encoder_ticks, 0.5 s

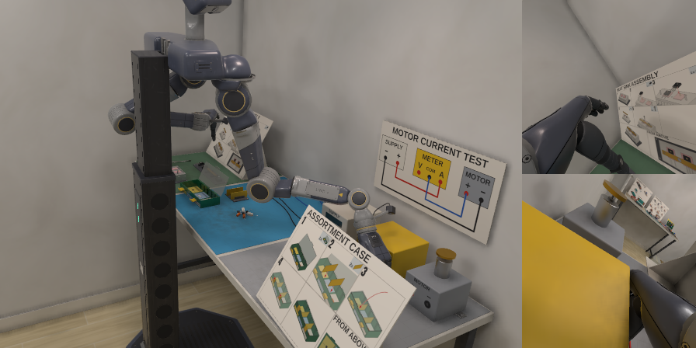R joints 19 24 25 65 -40 -64 61, 418 -552 29, 4 1 -100, -7 -100 -1, 0, tips 14 37 105, 19 56 108, 7 45 63, -10 43 55, -22 42 51. L joints -5 -54 17 131 -68 -48 99, 254 440 231, 39 52 -76, -35 -69 -64, 96, tips 15 12 123, 21 -106 124, 4 -106 125, -13 -107 122, -28 -104 102. Torso joints 699. Base. Camera -424 -1477 811, 40 84 -36, 91 -41 4
2267,2316,2328,2785,1594,1319,2744,0,14,37,105,19,56,108,7,45,63,-10,43,55,-22,42,51,1989,1435,2246,3536,1270,1497,3174,96,15,12,123,21,-106,124,4,-106,125,-13,-107,122,-28,-104,102,699,0,0,2048

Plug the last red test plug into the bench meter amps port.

2259,2330,2321,2769,1587,1318,2756,0,19,56,93,23,35,94,7,45,63,-10,43,56,-21,41,51,1987,1439,2248,3535,1275,1496,3169,96,15,12,123,21,-106,124,4,-106,125,-13,-107,122,-28,-104,102,698,0,0,2048
